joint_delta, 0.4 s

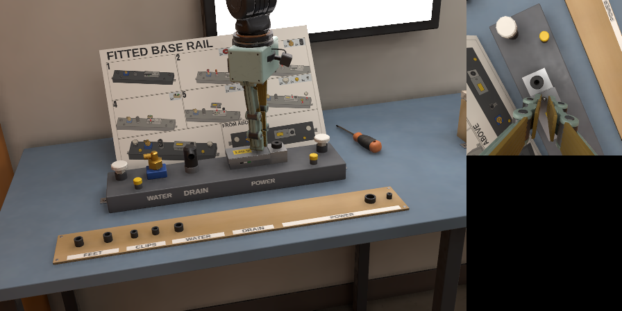R joints 67 50 86 0 44 -35, 372 -818 102, 0 0 -100, 53 85 0, 13. Torso joints 152. Base. Camera 604 395 677, -12 -89 -45, -98 17 -6

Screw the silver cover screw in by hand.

R498496510500493140500 B500500500
